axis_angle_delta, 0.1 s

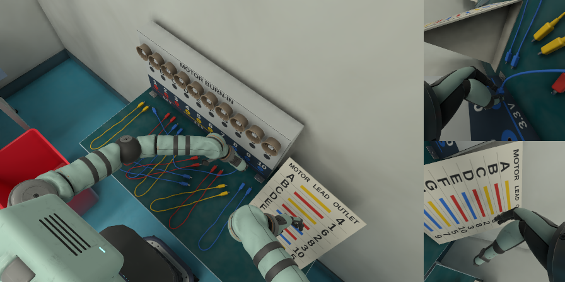R 460 -298 285, -10 -56 -82, 98 -18 0, 81, tips 13 -10 103, 18 89 104, 3 90 105. L 642 -37 66, 51 1 -86, -2 100 1, 2, tips 14 -29 104, 14 -48 105, 5 -38 53. Base. Camera 227 -186 1075, 36 27 -89, 66 -75 4

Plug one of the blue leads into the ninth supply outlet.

right position: 0.0 0.0 0.0; rotation: -0.98 0.19 0.01 0.1; thumb: 0.0 0.0 0.0; index: 0.0 0.0 0.0
left position: -1.5 0.6 0.0; gripper: 0.0; thumb: 0.3 -2.1 -0.9; index: 0.4 2.1 -1.1; middle: 0.0 0.0 0.0
base: 0.0 0.0 0.0
